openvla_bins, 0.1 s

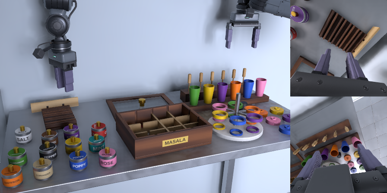R 375 -203 1210, 0 93 37, 100 -3 8, 94. L -272 -36 1054, 1 93 37, -70 -26 67, 40. Base. Camera 479, 0 -93 -37

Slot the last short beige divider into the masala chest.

128 128 128 128 128 128 255 111 125 134 128 142 134 109 128 128 128
